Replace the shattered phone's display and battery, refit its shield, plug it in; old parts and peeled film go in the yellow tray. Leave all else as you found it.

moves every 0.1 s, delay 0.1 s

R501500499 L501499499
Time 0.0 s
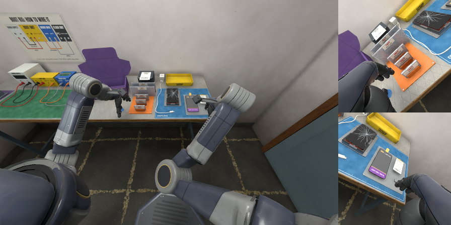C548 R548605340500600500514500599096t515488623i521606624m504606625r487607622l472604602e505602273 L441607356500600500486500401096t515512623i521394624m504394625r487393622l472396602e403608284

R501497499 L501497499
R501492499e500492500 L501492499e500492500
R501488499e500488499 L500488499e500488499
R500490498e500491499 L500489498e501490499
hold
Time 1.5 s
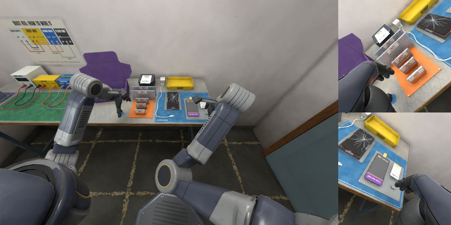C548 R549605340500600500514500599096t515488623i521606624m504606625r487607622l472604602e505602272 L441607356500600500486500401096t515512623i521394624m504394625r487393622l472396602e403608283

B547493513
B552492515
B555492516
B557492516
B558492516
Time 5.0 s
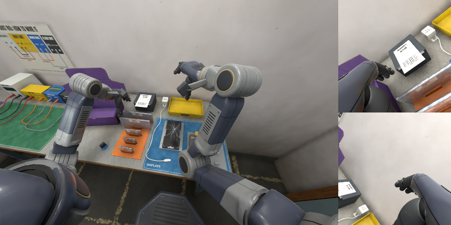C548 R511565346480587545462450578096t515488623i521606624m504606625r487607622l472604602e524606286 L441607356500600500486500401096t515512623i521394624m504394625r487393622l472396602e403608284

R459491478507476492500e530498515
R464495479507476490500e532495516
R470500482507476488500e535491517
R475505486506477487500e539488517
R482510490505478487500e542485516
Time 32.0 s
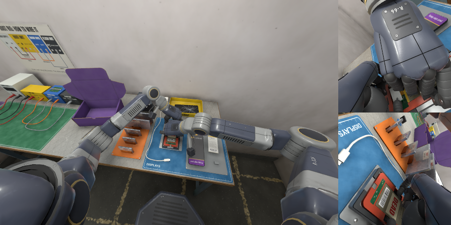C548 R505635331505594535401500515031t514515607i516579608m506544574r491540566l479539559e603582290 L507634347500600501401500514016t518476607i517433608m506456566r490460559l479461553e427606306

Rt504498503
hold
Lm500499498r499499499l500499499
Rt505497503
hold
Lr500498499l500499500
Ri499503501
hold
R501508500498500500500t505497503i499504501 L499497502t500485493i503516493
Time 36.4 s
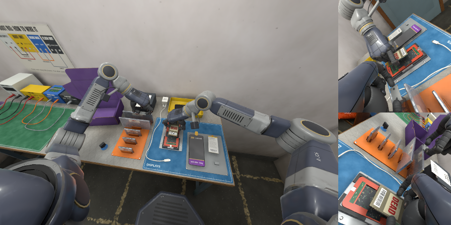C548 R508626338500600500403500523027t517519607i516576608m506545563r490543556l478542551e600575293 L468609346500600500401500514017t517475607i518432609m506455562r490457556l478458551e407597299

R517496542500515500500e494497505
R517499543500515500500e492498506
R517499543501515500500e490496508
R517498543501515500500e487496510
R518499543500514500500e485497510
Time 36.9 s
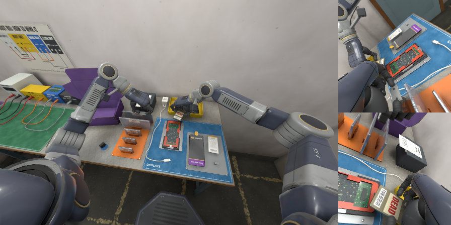C548 R517624361500600500413500549027t517519607i516576608m506545563r490543556l478542551e597572296 L468609346500600500401500514017t517475607i518432609m506455562r490457556l478458551e407597299

R516503540501513500500
R514508534501511500500
R512515525501507500500
R509520516501504500500 L501499498
R505522507
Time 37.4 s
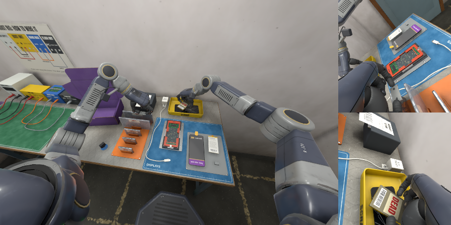C548 R525627381500600499426500567027t517519607i516576608m506545563r490543556l478542551e589573301 L468608346500600500401500514017t517475607i518432609m506455562r490457556l478458551e407597298

R502520502
R501515500
R500510499t500504499i501495499
Rt500501500i500498500
Rt500499500i500501500
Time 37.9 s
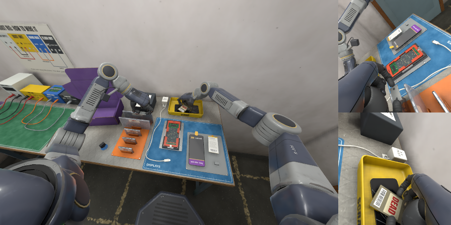C548 R527638384500600500427500568027t517519607i516576608m506545563r490543556l478542551e586579301 L468608345500600500401500514017t517475607i518432609m506455562r490457556l478458551e407597298

R501499499t499498501i500503500 Lt501495498
Rt499496502i499504502
Rt499493507i499507507m500499505r500499502l500500502
R500499498m500498507r500498506l500499504
Rm500498508r500498504l501498506
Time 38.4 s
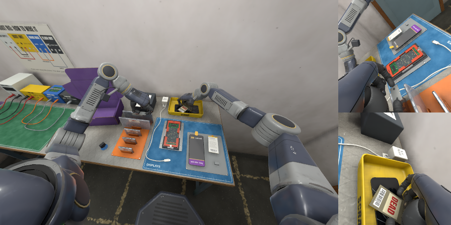C548 R527638384500600500427500568034t516514610i515581611m506545564r490543556l478542551e586579301 L468608345500600500401500514017t518476607i518433609m506455562r490457556l478458551e407597299

Rt498498502m500500506r500497504l500499503
Rt498498501i500501501r500498504l500500502
Rt498497501m500501502l500500502
Rt500497501
Rm500500501r500501502l501499503
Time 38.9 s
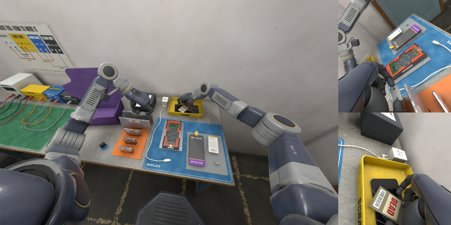C548 R527637384500600500427500568037t514512614i515583615m506544573r490539564l478540557e586579301 L468608346500600500401500514017t518476607i518433609m506455562r490457556l478458551e407597299

R501501499t501497500
R501493498500498500500i500500499e499493503
R502483497500496500500t501499500i500499500
R503475491500494500500t500501499i500499499
R504472482500492500500t500502499i500499499
R508476471500491500500
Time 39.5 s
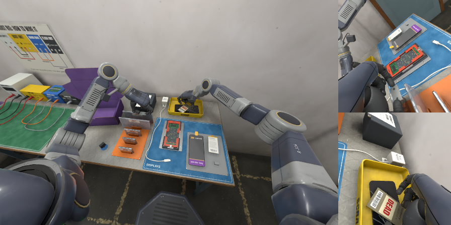C548 R527631383500600500423500564039t515510614i515583615m506544574r490540566l479539560e588575301 L468609345500600500401500514017t518476607i518433609m506455562r490457556l478458551e407597298

R512483462500491500500
R515491457500491500500e532499478
R518497455499491500500e532501474
R521502454499491500500e530507471
R523506454499491500500e528511468
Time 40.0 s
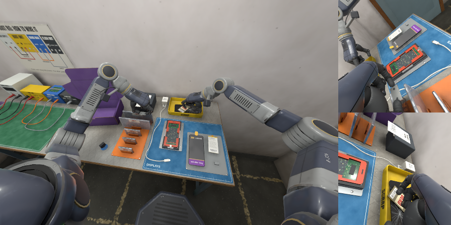C548 R534623363500600501413500550037t515511613i515582614m506544574r490540566l479539560e604574290 L468609345500600500401500514017t518476607i518433609m506455562r490457556l478458551e407597299

R523507454499491500500e525511467
R523507454499491500500e523511465
R523506455499490500500e521509464
R523507455499490500500e518509463
R523507456499491500500e516507462
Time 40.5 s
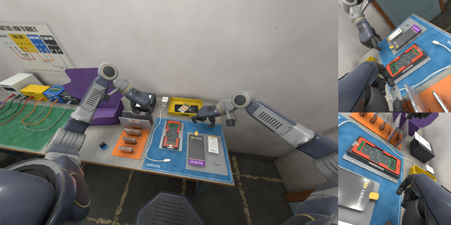C548 R546626339500600501406500534037t515511613i515582614m506544574r490540566l479539560e619579271 L468609346500600500401500514017t518476607i518433609m506455562r490457556l478458551e407597299

R522506458499492500500
R518505465499493500500
R513504474499494500500
R506502485
hold
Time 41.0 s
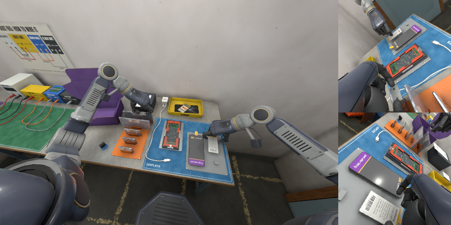C548 R557629319500600501402500521037t515511613i515582614m506544574r490540566l479539560e625583252 L468609346500600500401500514017t518476607i518433609m506455562r490457556l478458551e407597299

hold
R500500500500500500500
hold
R500500499t500502496i500498496
R500507500t500503500i500497500l500500499
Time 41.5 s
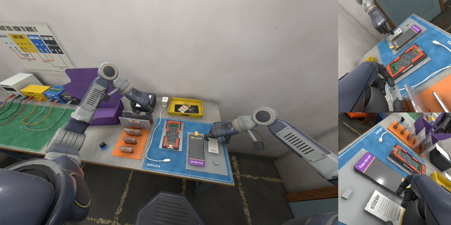C548 R558630318500600500402500520037t515511613i515582614m506544574r490540566l479539560e625583251 L468609346500600500401500514017t518476607i518433609m506455562r490457556l478458551e407597299

R500515500t500501497i500499497l500499500
R500516500t500502500i500498500e498506500
R501513500t501505499i501495498m500500498r500500498l500500498e499504500
R500509499t501500499i500501499m500500501r500500501l500501500e499504500
R500506499t500498499m500500501e499503500
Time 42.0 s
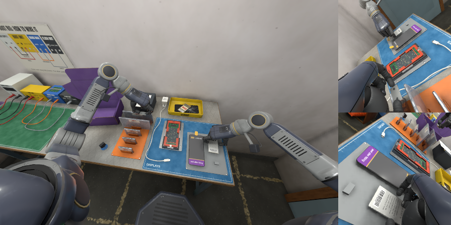C548 R558636318500600500402500520029t515516611i516577611m506544573r490540565l479539559e624586251 L468608346500600500401500514017t518476607i518433609m506455562r490457556l478458551e407597299

R500503499l500500501
hold
hold
Rt501504497i501496498
Rt501505497i501495498
Ri501495498
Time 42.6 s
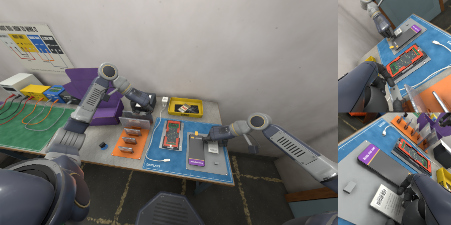C548 R558638318500600500402500520033t515514609i516580610m506544575r490540566l478539559e624587251 L468608346500600500401500514017t518476607i518433609m506455562r490457556l478458551e407597299

Rt501503499i500501500
Rt501505499
Rt500501500i500499500
Rt500502499i501495498m500500499r500500499
Rt500504499i501491497m500500497r500500497l501500497
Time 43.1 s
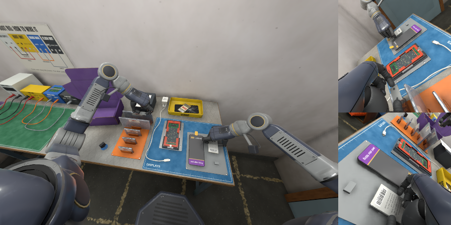C548 R558638318500600500402500520026t517520606i516578608m506544575r490540566l478539559e624587251 L468608346500600500401500514017t518476607i518433609m506455562r490457556l478458551e407597299

Rt500504499i500494498
Rt500505499m500500497r500500497
Rt500506499i501494499m500500497r500500497l500500498
R500497499t500507498i501493498m500500497l500500498
R499494499m500500497r500500497l500500498
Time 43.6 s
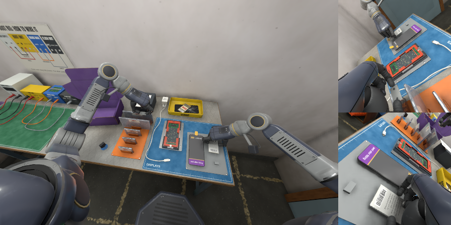C548 R558638318500600500402500520027t516519607i516576608m506544570r491540562l479539556e624587251 L468608346500600500401500514017t518476607i518433609m506455562r490457556l478458551e407597299

R497489500t500508498i501492498m500500497r500500497l500501498
R493485501500499500500
R484483503m500500497r499501498l500501498
R475484505500499500500 Lt499495498i501508496
R466488508m500500497r500501498l500501498e492493530
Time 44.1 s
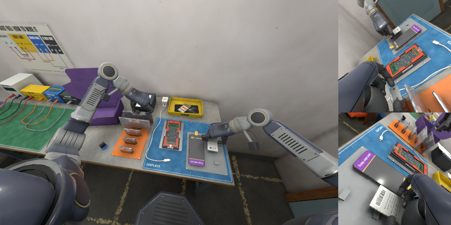C548 R554632319500600500402500519026t516519607i516576608m506544566r490540559l479540553e624584254 L468608346500600500401500514017t518476607i518433609m506455562r490457556l478458551e407597299

R459494510500499500500e488493536
R454498511500498500500e483496540
R452499511m500501499r499501499e479498540
R451499512501499501500e475498540
R452499512e472498538
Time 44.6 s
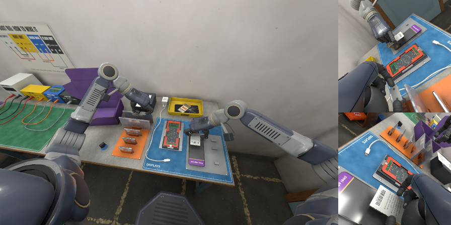C548 R532629325501600499401501517026t516519607i516576608m506544563r490541557l478541551e616581274 L468609346500600500401500514017t517476607i518433609m506455562r490457556l478458551e407597299

R455501510501499500500r500502499e471498534
R459503509501499500500e472499529
R468507506e476503521
R478509503500499501500e483505513
R488509501
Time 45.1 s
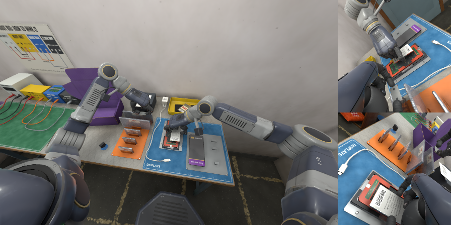C548 R509631330501600500401501515027t516519607i516576608m506545563r490543556l478541551e602580291 L468609346500600500401500514017t517476607i518433609m506455562r490457556l478458551e407597299

R496507500
R500504499501500500500
hold
hold
hold
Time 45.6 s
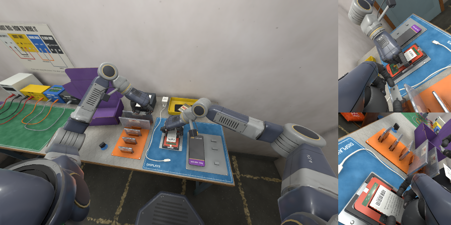C548 R505634331500600500401500514027t516519607i516576608m506545563r490543556l478541551e599582292 L468608346500600500401500514017t517476607i518433609m506455562r490457556l478458551e407597299

R501500499
hold
R501501499
R501502498
R501502499
R500502499
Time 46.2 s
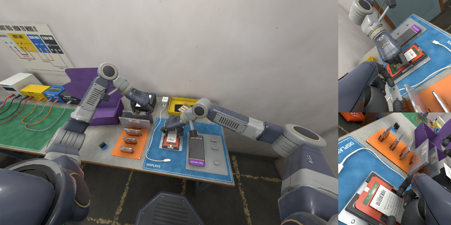C548 R505635331500600500401500514027t516519607i516576608m506545563r490543556l478541551e599582292 L468608346500600500401500514017t517476607i518433609m506455562r490457556l478458551e407597299

hold
Rt501506498i501494498
Rt500502500i500498500
Rt500499500i500501500
Rt499498501i500502500
